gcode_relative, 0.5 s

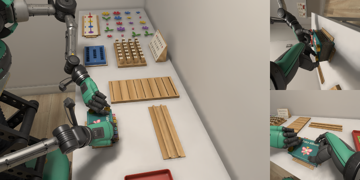R 460 -189 60, -8 67 -74, 99 12 0, 38, tips 18 10 125, 16 83 125, 6 44 72, -10 41 65, -22 39 58. L 481 -84 57, 75 -13 -65, 9 99 -10, 11, tips 13 -30 124, 15 -66 125, 7 -45 62, -10 -43 56, -22 -42 51. Base. Camera 503 -804 719, 10 78 -62, 99 -11 2

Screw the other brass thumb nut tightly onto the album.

T1 G91 G1 X0.0 Y0.0 Z0.0 A0.0 B0.0 C0.0 S37.8
T2 G91 G1 X0.0 Y0.4 Z0.1 A0.0 B0.0 C0.2 S22.3
T2 M100 (thumb) 0.7 10.0 0.7
T2 M100 (index) -0.1 -5.8 0.6
T2 M100 (middle) -0.5 1.1 9.6
T2 M100 (ring) 0.2 3.4 7.7
T2 M100 (little) 0.5 2.0 4.3
